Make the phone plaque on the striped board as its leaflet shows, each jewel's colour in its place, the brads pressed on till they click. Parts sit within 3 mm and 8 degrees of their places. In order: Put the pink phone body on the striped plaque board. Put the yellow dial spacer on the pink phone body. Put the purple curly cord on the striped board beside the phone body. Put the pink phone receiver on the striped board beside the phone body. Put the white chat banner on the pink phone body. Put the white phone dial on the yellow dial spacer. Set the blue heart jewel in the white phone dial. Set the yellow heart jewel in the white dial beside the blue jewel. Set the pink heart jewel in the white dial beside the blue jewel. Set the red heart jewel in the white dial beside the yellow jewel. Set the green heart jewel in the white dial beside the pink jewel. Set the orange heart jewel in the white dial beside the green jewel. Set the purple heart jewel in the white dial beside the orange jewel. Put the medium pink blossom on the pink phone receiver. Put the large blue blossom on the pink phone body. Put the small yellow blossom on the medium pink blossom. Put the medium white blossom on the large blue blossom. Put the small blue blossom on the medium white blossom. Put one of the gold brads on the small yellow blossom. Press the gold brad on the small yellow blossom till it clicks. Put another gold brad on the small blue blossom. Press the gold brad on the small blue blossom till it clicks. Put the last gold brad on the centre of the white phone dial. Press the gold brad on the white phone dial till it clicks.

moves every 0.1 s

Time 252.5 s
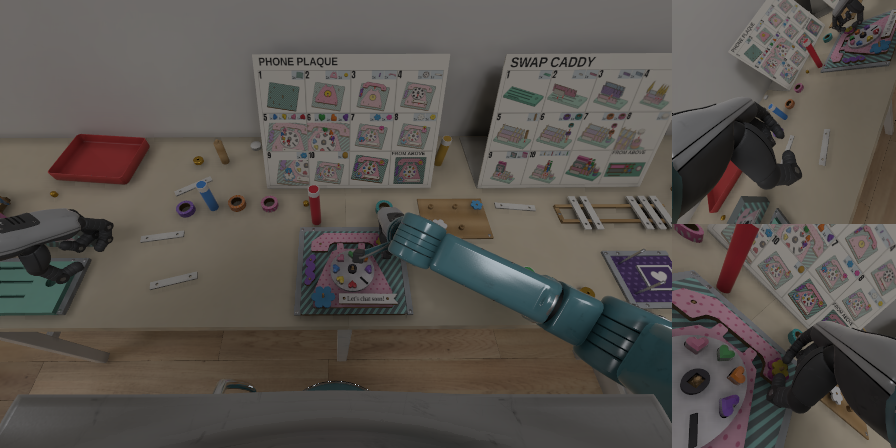C557 R526647332500600500499500600010t518529607i518564608m506544563e589596268 L403608301500600501451501413013t517473606i518433608m506456574e366531220 E500557

hold
Rt499502499i500497499
Rt499500500i500499500
Rt500499500i500501500
Rt500498500i500502500
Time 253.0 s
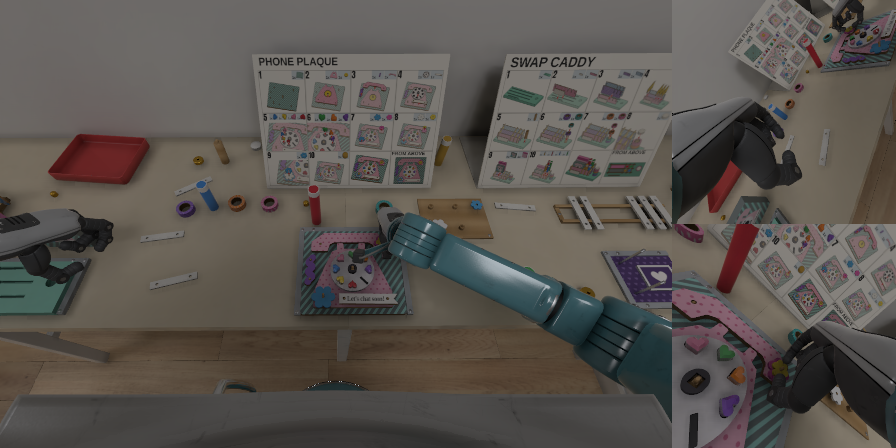C557 R526647332500600500499500600011t517528607i518564608m506544563e590596268 L403608301500600501451501413013t517473606i518433608m506456574e366531220 E500557

Rt500497501i500503500
Rt500495500i500506499m500500502
Rt500497499i499504499m500499506
Rm500500506
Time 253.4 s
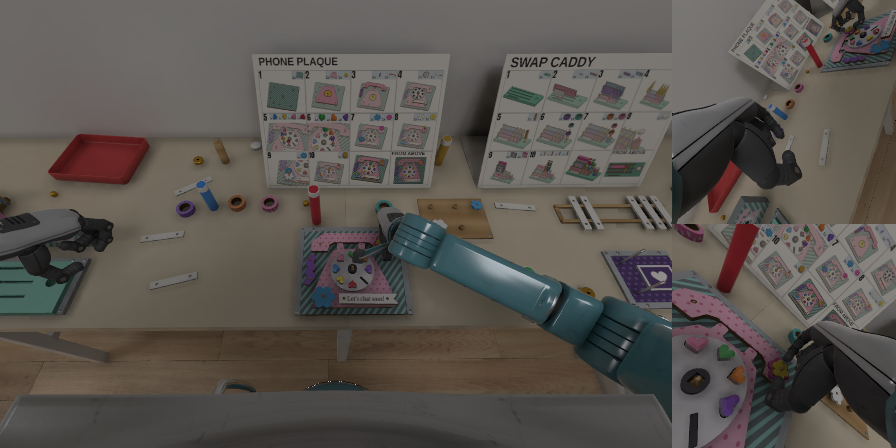C557 R526647331500600500499500600018t517524607i518569608m506544566e589596268 L403608301500600501451501413013t517473606i518433608m506456574e366531220 E500557

Rm500500506
Rm500500505
R500497500m500500504
R500493500
